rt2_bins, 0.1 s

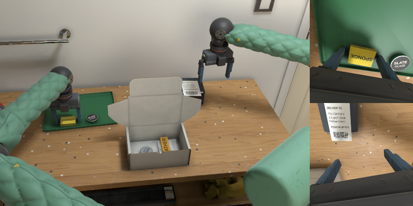R 776 -151 186, 0 0 -100, 0 -100 0, 110. L 857 444 18, 0 0 -100, -14 -99 0, 82. Base. Camera -259 436 952, 75 -24 -62, -29 -96 3

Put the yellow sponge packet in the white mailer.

0 128 128 128 128 128 128 0 128 128 128 128 128 128 66 128 128 128
